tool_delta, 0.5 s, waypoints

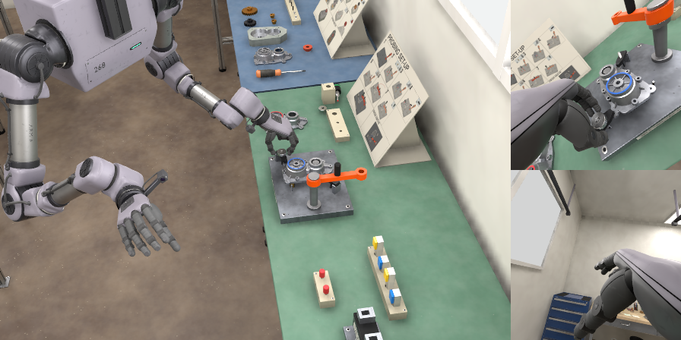R -232 868 780, 59 44 -67, -7 -80 -59, 96, tips 15 -12 123, 26 105 124, 5 106 125, -16 106 122, -40 102 103. L -1 1251 1507, 0 100 -1, -100 0 -4, 36, tips 15 -21 124, 23 -72 125, 5 -72 125, -11 -40 66, -27 -38 59. Base. Camera 1333, -5 66 75, 100 7 0

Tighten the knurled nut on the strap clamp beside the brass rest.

R500500500501499500500 L500500500502499447501t500500500i500500500m500500500r500500500l500500500 B500500500
